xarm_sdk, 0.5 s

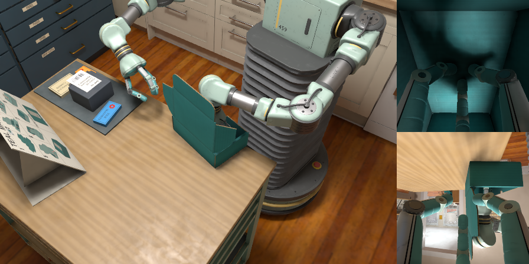R 581 -228 135, 4 81 -59, -85 33 41, 37, tips 0 -27 147, 23 13 147, -23 14 146. L 505 -4 17, 0 0 -100, 90 43 0, 22, tips 0 19 146, 18 -10 146, -16 -10 146. Base. Camera 1103 551 1031, -44 -46 -77, -71 70 -1
right.set_servo_cartesian([580.8, -228.3, 135.2, 145.3, 44.5, -137.3])
right.set_gripper_position(222)
right.move_thumb(0.0, -26.8, 146.7)
right.move_index(23.0, 13.2, 146.6)
right.move_middle(-22.6, 13.6, 146.3)
left.set_servo_cartesian([504.8, -4.5, 17.0, 179.9, -0.3, 115.5])
left.set_gripper_position(133)
left.move_thumb(0.0, 18.8, 146.1)
left.move_index(17.6, -9.6, 146.1)
left.move_middle(-15.5, -10.0, 145.9)
base.move(0.0, 0.0, 0.0)

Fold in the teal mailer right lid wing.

right.set_servo_cartesian([601.3, -186.1, 138.3, 144.8, 45.2, -138.0])
right.set_gripper_position(225)
right.move_thumb(0.0, -27.0, 146.8)
right.move_index(22.5, 13.5, 146.4)
right.move_middle(-22.9, 13.6, 146.4)
left.set_servo_cartesian([503.7, -4.1, 1.4, 180.3, -0.4, 115.5])
left.set_gripper_position(137)
left.move_thumb(0.0, 18.8, 148.2)
left.move_index(13.6, -10.6, 148.2)
left.move_middle(-19.0, -8.9, 147.9)
base.move(0.1, 0.0, 0.0)
